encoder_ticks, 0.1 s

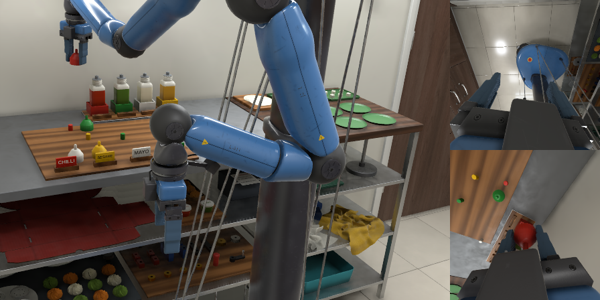R joints 62 45 71 -1 -112 -114, 358 -746 226, 2 -6 -100, 78 -62 5, 42. L joints 0 -33 145 0 -112 0, 222 216 114, 0 0 -100, 0 -100 0, 94. Torso joints 753. Base. Camera 405 1133 673, -28 -88 -38, -96 27 7
2755,2558,2851,2042,775,750,42,2049,1672,3699,2048,773,2047,94,753,0,0,2048

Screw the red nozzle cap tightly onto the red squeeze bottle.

2804,2591,2789,2044,806,685,38,2047,1673,3699,2047,773,2049,94,753,0,0,2048
